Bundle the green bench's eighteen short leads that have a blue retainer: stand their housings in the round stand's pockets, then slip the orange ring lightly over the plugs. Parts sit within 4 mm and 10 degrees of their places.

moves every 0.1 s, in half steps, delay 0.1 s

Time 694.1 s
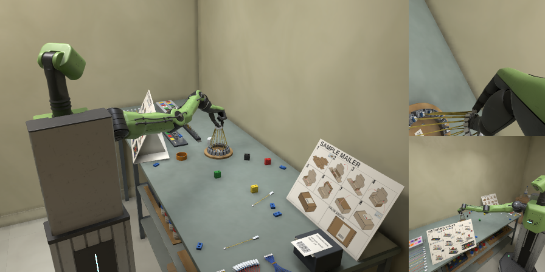C524 R523690709536592483567488573000t515536624i516558625m507543574r490540565e466650629

R494502502483476486500
R498500501r500500498
Rm500500499
R498498501500500500500
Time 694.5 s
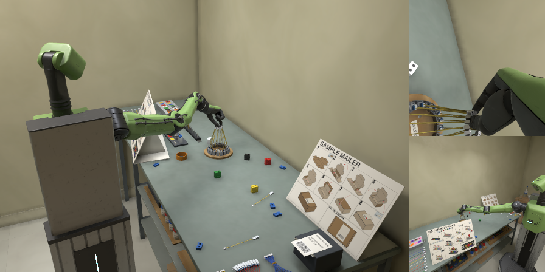C524 R522690709546586479555491583000t515537624i516557625m507544571r490540563e466653628

hold
hold
Rt500499500i500501500m500500501r500500501
Rt500495501i499504501m500500502r500500503
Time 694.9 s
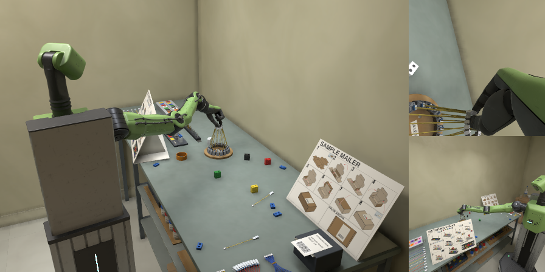C524 R522690709546586479555491583000t515537624i516557625m507544571r490540562e466653628

Rt500493501i499506501m500500503r500500504
R500498500i499506501
R500494500
R500488500
